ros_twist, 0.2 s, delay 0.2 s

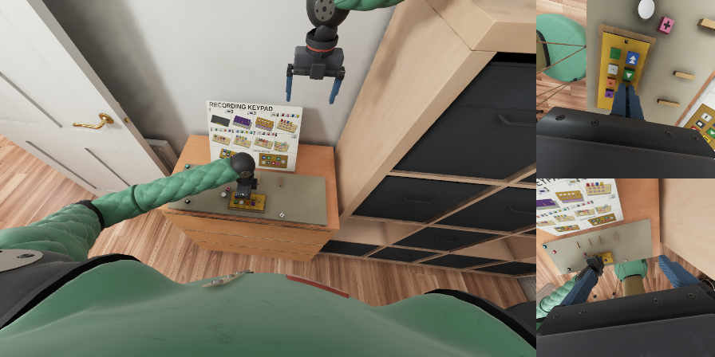R 637 -61 461, 0 0 -100, 0 -100 0, 110. L 522 133 60, 0 0 -100, 100 -3 0, 3. Camera 132 8 804, 54 5 -84, 10 -100 0

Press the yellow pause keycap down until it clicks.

right_twist: {linear: {x: 0.002, y: 0.000, z: -0.001}, angular: {x: 0.00, y: 0.00, z: 0.00}}
right_gripper: {position: 0.110}
left_twist: {linear: {x: 0.002, y: 0.000, z: -0.001}, angular: {x: 0.00, y: 0.00, z: 0.00}}
left_gripper: {position: 0.007}
